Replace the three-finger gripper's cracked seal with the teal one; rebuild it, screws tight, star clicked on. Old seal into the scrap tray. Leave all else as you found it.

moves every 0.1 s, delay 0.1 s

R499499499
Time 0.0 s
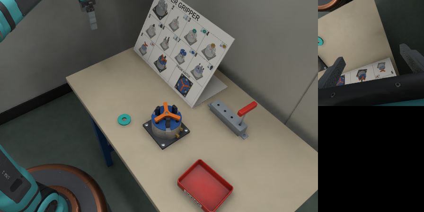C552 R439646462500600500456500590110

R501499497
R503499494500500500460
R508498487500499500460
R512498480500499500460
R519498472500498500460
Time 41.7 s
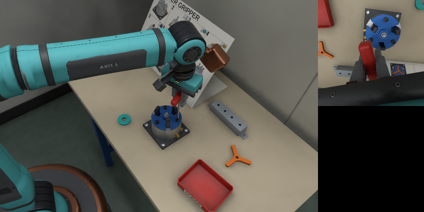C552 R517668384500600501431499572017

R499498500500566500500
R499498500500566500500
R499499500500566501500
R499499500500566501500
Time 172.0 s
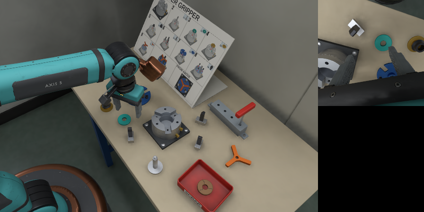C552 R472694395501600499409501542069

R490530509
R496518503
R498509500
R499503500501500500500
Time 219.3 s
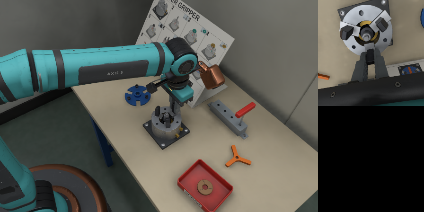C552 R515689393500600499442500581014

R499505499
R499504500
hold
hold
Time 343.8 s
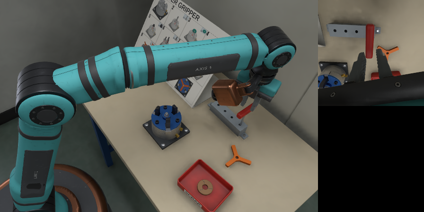C552 R570672381499600500588501452022

R485498473500436499500
R486499474500436499500
R487501475499436500500
R488507476499436500500
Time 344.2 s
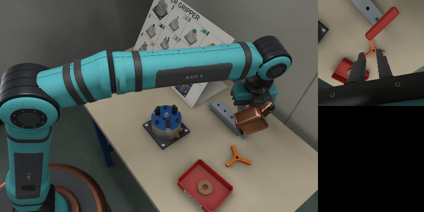C552 R565672372500600500596500527022

R489514477499436500500
R491526478500436499500
R492537478500436500500
R493546480500436500500
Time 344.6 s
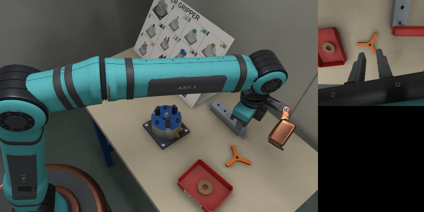C552 R562678364500600500549500587022

R494549480500437500500
R494549481500439499500
R495546483500443499500
R496537486500454499500
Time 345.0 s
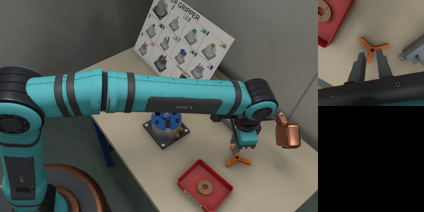C552 R560696357500600500476500597022

R497526491500468500500
R498513495500483500500
R499504498500493500500
R499500500
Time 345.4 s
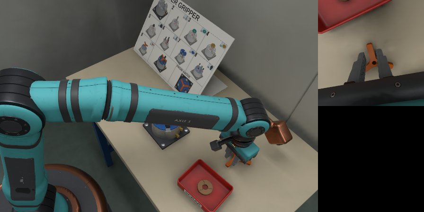C552 R560705353500600500442500581022

hold
hold
hold
R499504500
R498510500
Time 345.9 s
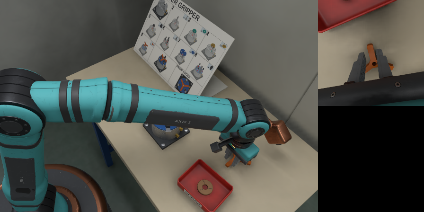C552 R560705353500600500441500581022

R498515500
R499515500
R499510500
hold
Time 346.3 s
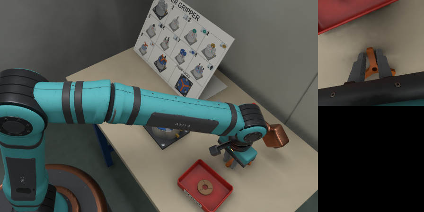C552 R560710353500600500441500581022

R499500501
hold
R499499501500500500478
hold
hold
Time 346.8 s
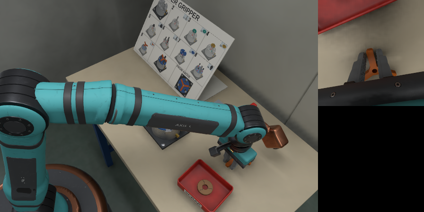C552 R560711353500600500441500581012

hold
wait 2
R499494500
R499487500
R498475501
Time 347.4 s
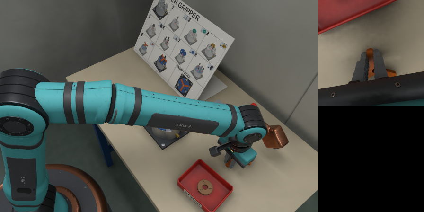C552 R560710353500600500441500581012

R497465501
R492457504
R486452507
R476449512
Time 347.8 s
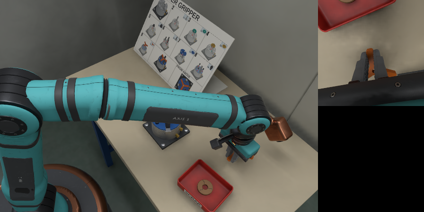C552 R558696354500600500441500581012

R468450516
R460453520
R455458523
R452468525
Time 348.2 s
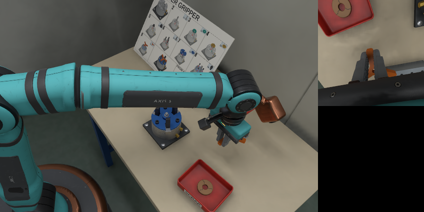C552 R545680360500600500441500581012

R451479525
R451490525
R451496524
R451498525
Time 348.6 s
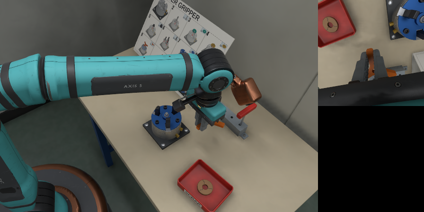C552 R528675369500600499441500581012

R451498525
R452498524
R453499523
R458500521
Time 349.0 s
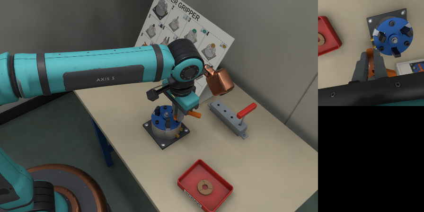C552 R512675378500600499441501581012

R464500518
R474504513
R482510508
R491517504
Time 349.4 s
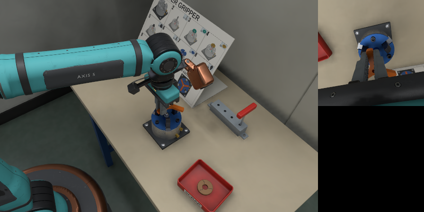C552 R502677383500600500441500581012

R495521501
R498520500
R499514500
R499507500
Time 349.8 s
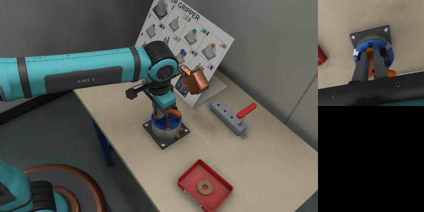C552 R501684383500600500441500581012

hold
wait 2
R499501499
R499503499
R499505499
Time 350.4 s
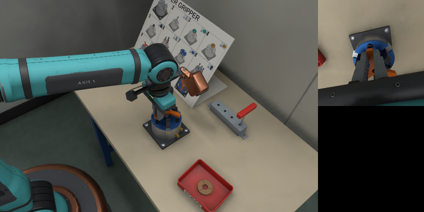C552 R501685383500600500441500581012

R499505500
hold
R499501500
hold
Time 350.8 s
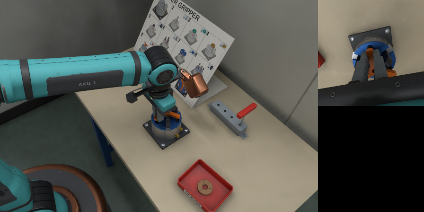C552 R501687383500600500441500581012

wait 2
R499501499
R499503499500500500510
R499503500500500500507
hold
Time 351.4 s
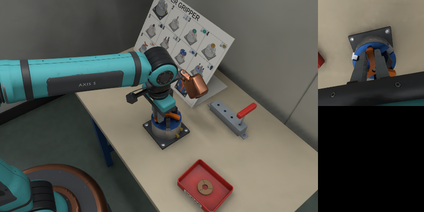C552 R501688383500600500441500581022

R499494500
R499488499
R499488499
hold
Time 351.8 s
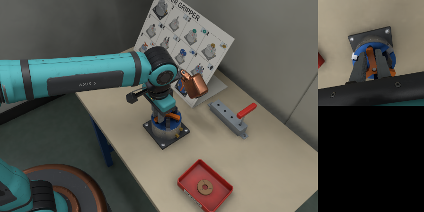C552 R501686383500600500441500581019

hold
R501499501500500500481
R506499505
R513499509
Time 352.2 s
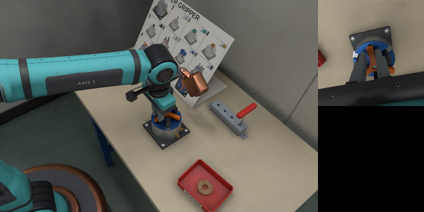C552 R501685383500600500441500581000

R517500513
R518500513
R512503509
R506504504
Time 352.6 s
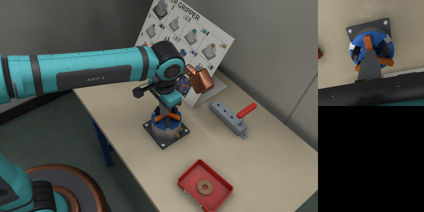C552 R507685388499600500441500581000

R501506501
R499506500
R499509500
R499511499
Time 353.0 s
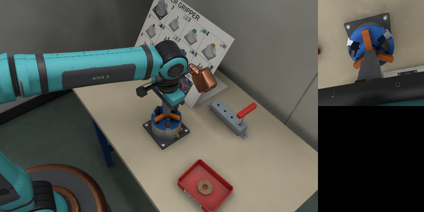C552 R507686388500600500441500581000

R499511499500500500500
hold
R499506500
R499502500
R499498500
